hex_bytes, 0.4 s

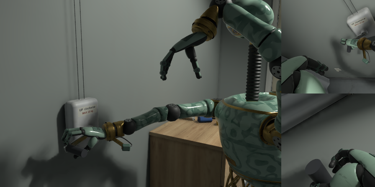R -215 275 617, -70 66 -27, -56 -74 -37, 35, tips 24 22 104, 19 68 88, 4 71 94. L 108 37 557, 0 100 0, 98 0 19, 81, tips 13 10 103, 18 -89 104, 3 -89 105. Camera 1367, 0 15 99, 100 0 0

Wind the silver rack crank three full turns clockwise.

7719B45A16718958D0D308008008008008008008008008007D57EE8068008007FE000800800800800800800800800800
